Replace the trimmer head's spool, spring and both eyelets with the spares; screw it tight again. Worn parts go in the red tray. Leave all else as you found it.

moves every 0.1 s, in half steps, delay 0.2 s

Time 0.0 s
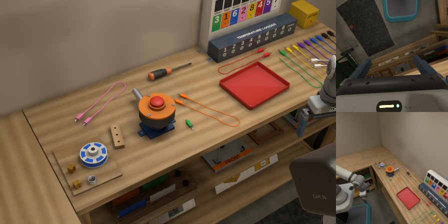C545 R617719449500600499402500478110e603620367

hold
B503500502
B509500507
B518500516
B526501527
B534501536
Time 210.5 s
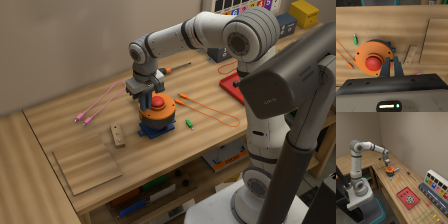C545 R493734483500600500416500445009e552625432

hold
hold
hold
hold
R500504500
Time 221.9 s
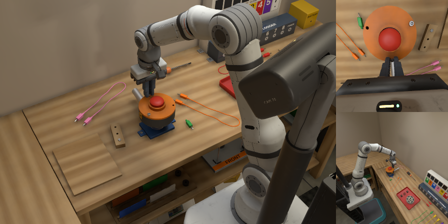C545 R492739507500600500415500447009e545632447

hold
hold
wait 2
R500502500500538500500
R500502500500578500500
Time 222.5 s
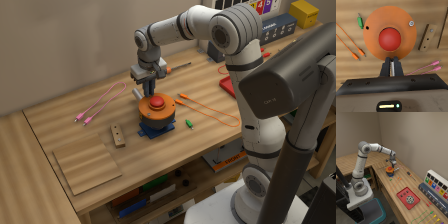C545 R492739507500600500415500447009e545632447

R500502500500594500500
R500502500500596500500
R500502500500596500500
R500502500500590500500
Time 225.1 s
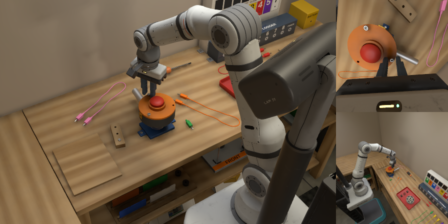C545 R492738506501600500412500547020e545631447

R475472469500454500500
R461488450500428500500
R454506436500408500500
R449518432500400500500
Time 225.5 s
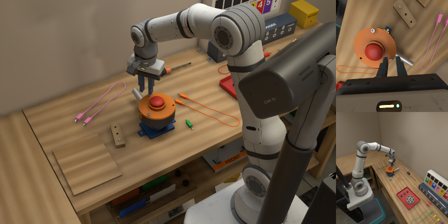C545 R489732502500600500403500524020e545630442

R452528435500398500500
R456542440500396500500
R459552446500396500500
R462560449498396499500
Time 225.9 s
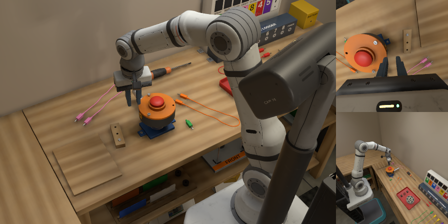C545 R478737488500600501412500453020e540630439

R466562454500402500500
R472560462500420500500
R482552473500442500500
R490538486500468500500
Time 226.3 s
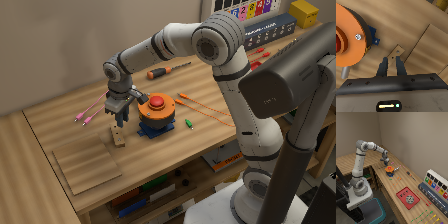C545 R470751477500600500472500404020e531634439

R496522495500488500500
hold
hold
hold
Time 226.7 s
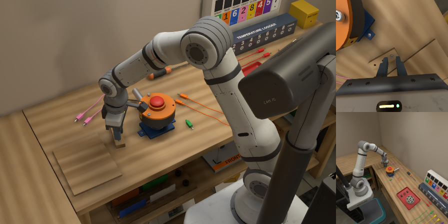C545 R469757475500600500486500401020e528636440

R500506500499500502500
R501514503
R501522503
R502524501
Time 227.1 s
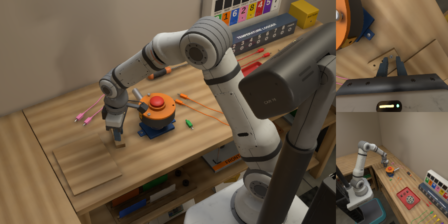C545 R469758475500600500486500401020e528637440

R500520500
R500512500
R500506500
hold
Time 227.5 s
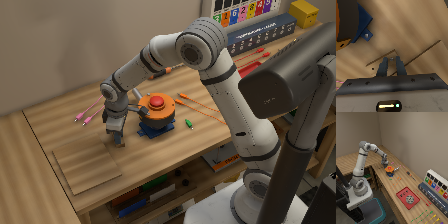C545 R469763475500600500486500401020e526639442

R500500500500500500480
hold
hold
hold
hold
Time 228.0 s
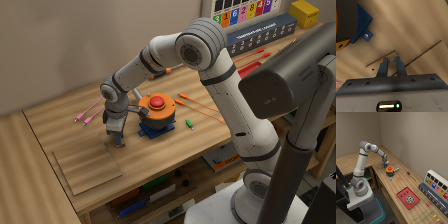C545 R469763475500600500486500401011e525639442

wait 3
R500498500
R500496500
R500488500
R500482500
R503468499
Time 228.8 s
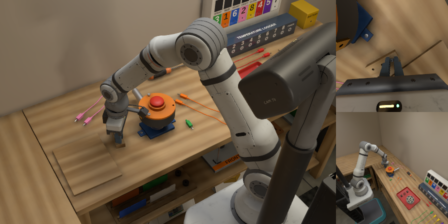C545 R469762475500600500486500401009e526638441

R504456501500502500500
R514436507500510500500
R527424513500520500500
R546414521500532500500
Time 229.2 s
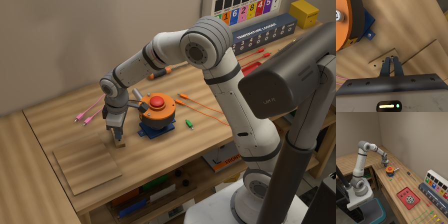C545 R470752476500600500483500401009e531634439

R563414528500540500500
R576420534498546499500
R583430538499548497500
R592450542501550498500
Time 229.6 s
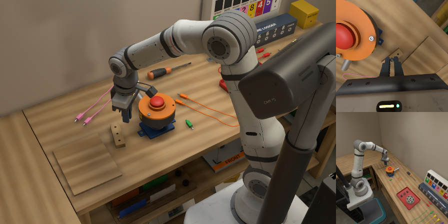C545 R480737480499600500461500408009e546627434

R600472545501548498500
R602492546500546500500
R591508544500544500500
R568524531501536498500
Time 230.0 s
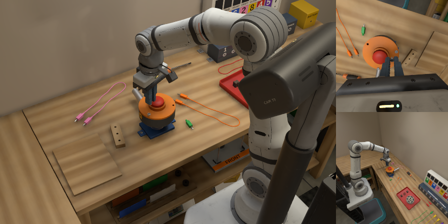C545 R500727489499600500431500428009e558623431

R544534520499526497500
R519532510501514498500
R507522504500506500500
R501512498
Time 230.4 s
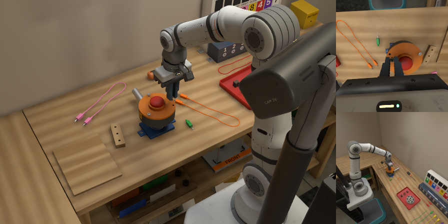C545 R513733495500600500416500446009e559623433

R500504500
hold
hold
hold
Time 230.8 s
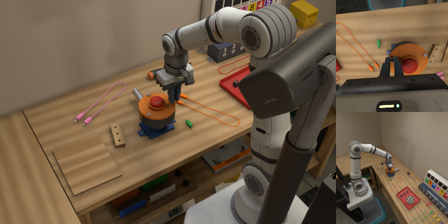C545 R513735496500600500415500447009e559624434

R500502500
R500506500
R500508500
R497508501
R498508499
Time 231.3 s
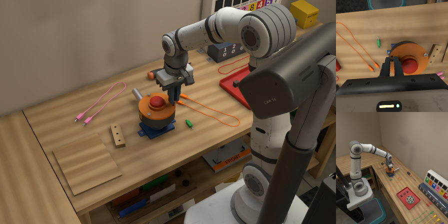C545 R513736496500600500415500447009e559624435

R500508500
R502508501
R500506500
R500506500
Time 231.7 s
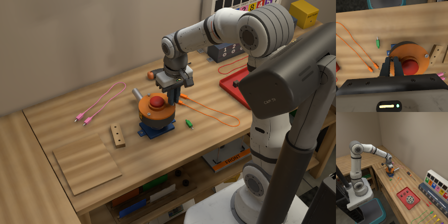C545 R513738496500600500415500447009e558624436

R500508500
R500508500
R500506500
R500500500
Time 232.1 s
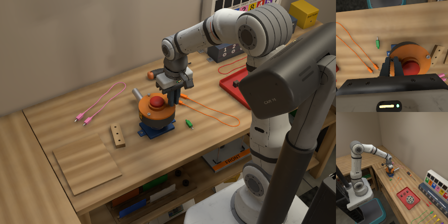C545 R513739496500600500415500447009e557625436

hold
hold
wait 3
R500500500500538500500
R500502500500578500500
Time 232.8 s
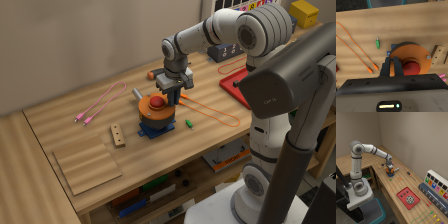C545 R513739496500600500415500447009e557625436

R500502500500594500500
R500502500500594500500
R501502498500594500500
R501502498499590502500
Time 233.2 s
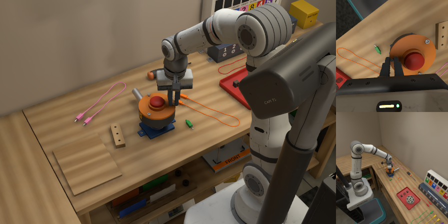C545 R513739496500600500400500506009e557625436

R501502498500558500500
R500502500500522500500
hold
hold
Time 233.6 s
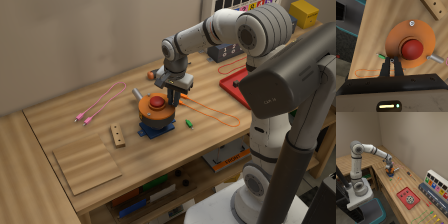C545 R513739496500600500412500547009e557625436

R500498500
R500496500
hold
hold
R500500500
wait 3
R500500500500500500510
hold
hold
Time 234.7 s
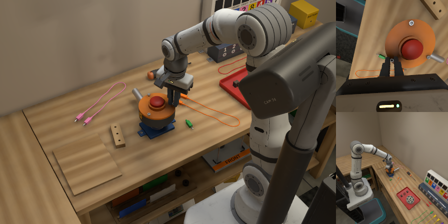C545 R513739496500600500412500547009e557625436

hold
R501494498
R501484498
R499470502500496500530
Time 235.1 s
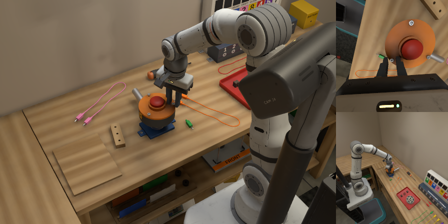C545 R513739496500600500412500547019e557624436

R497456505497486501500
R495454511493474503500
R489464524489460502500
R483478537487446498500
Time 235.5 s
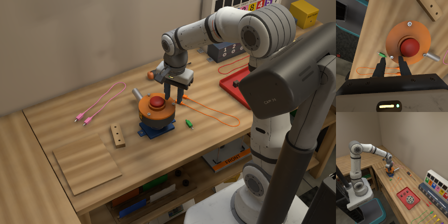C545 R513732496500600499409500541042e559624434

R479492546483438496500
R481500550482436498500
R482502553482436498500
R480500552483436496500
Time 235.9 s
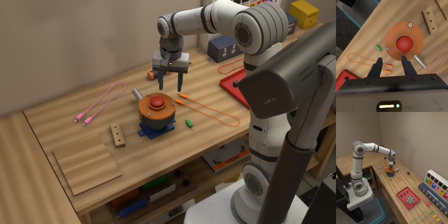C545 R509728504503599488400503502049e553628445

R479500553483436496500
R479500553483438496500
R482502556486438493500
R484506554491436489500
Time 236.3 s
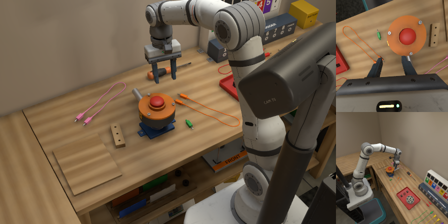C545 R505728516513597479410502456049e544637458

R482508556493436486500
R484510557495436482500
R485512559498436482500
R485512559498436482500
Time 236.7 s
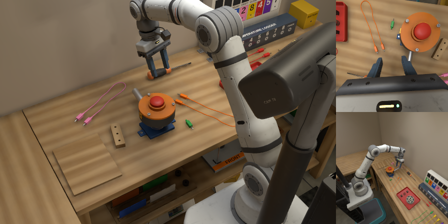C545 R501729528531593481440504420049e534648468

R485510559498438482500
R481510562498436482500
R481510562498436482500
R479510561498436482500
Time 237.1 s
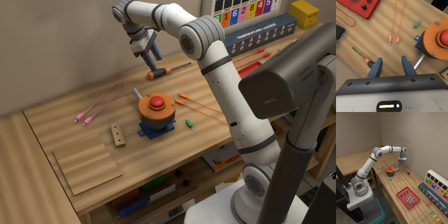C545 R498731541548588498483507402049e526658472

R478510562498436482500
R480514559499440480500
R484528549502450479500
R488544536507464476500
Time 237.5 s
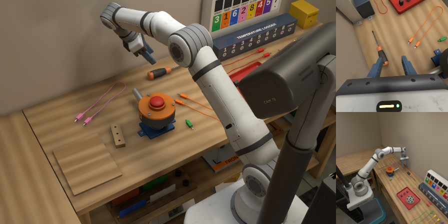C545 R493734554555581521531503405049e520665474

R496560521510480473500
R501564510514492476500
R502552504512498482500
R503530499508500488500
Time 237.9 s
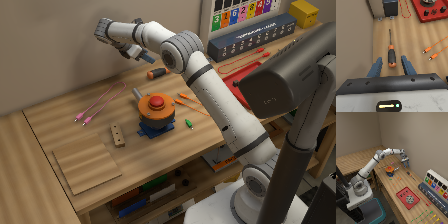C545 R491744561563569537551499414049e514674476

R503512499
hold
hold
R503508502
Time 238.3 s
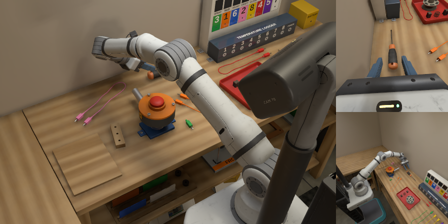C545 R492750561567562540551500414049e512677476

R509516504
R514528507
R518536509501502498500
R518542512
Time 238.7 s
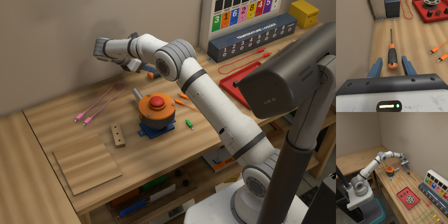C545 R493753562567562540551500414049e513678477

R517540511
R513534506
R508528503
R503520502
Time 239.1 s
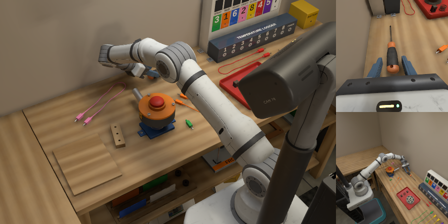C545 R497761564568561540551500414049e513683480

R502512501
hold
hold
R500500500500500500460
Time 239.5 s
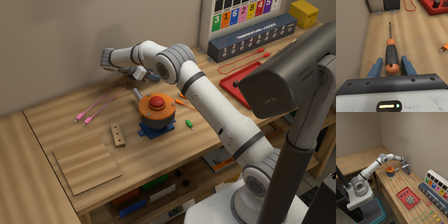C545 R497765564568561540551500414049e513684481

R501500498500500500460
R501500498500500500460
R500498500500500500460
hold
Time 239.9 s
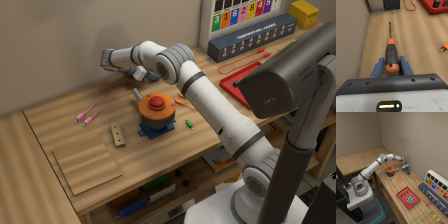C545 R497765564568561540551500414033e513684481

hold
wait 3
R507478497493500510504
R514456497487500523500
R524426497481500536500
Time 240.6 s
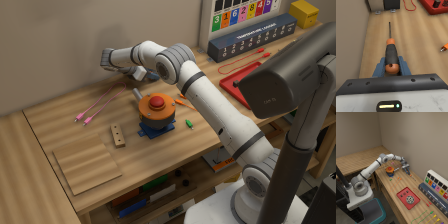C545 R497765564568562540551500414032e514682480

R529412495474500543500
R532404495471500548500
R533408493470500552500
R533414493470500552500
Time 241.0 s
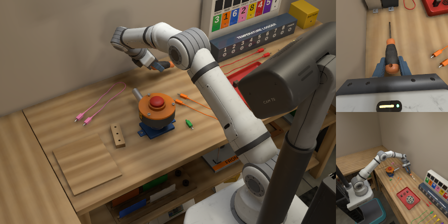C545 R502749563548583528551500414033e528662478

R535422494467500553500
R535434494467500553500
R535446494469500554500
R535458494469500554500
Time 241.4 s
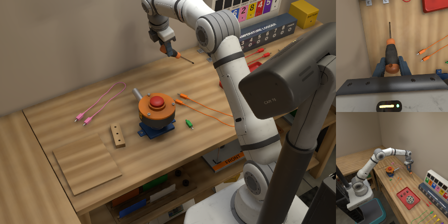C545 R509732562511599507551500414033e545651477

R536468493467500553500
R535482494467500553500
R535494494467500553500
R537504495469500551500
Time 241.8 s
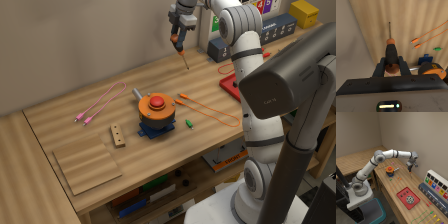C545 R517723561472595484551501414033e559652483

R540512500472500546500
R547516512482500531500
R554518524491500513500
R552516527500500500500
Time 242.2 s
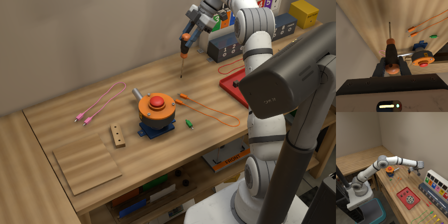C545 R525724560442574466551500414033e569660491

R547514526506500487500
R533512519517500471500
R518506512524500461500
R507500504523500462500
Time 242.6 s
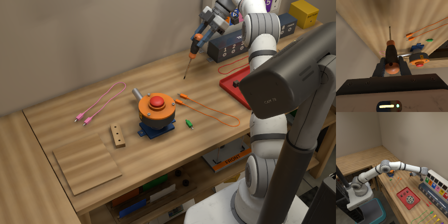C545 R536727566444576467551500414032e572663494

R506500502518500469500
R505502503510500481500
R502500501
R500500500501500498504
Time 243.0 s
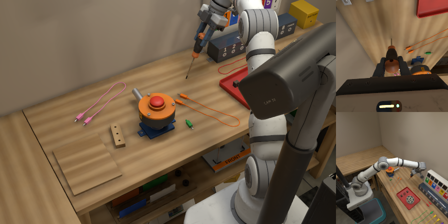C545 R537728567464591479551500414032e568657489

hold
R500500500
hold
hold
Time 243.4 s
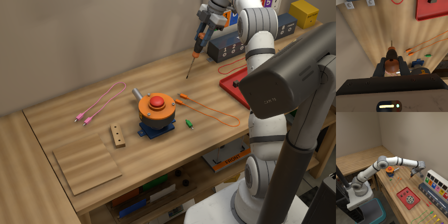C545 R537728567465591480551500414031e568656489

hold
R492500494506500492507
R482498491509500482500
R472498484516500472500
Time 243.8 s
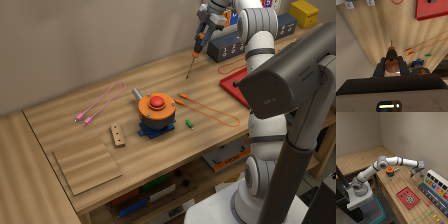C545 R537727567467592481551500414031e567656488

R467502481518500469500
R466506480519500467500
R466512482517500468507
R474522488512500474500
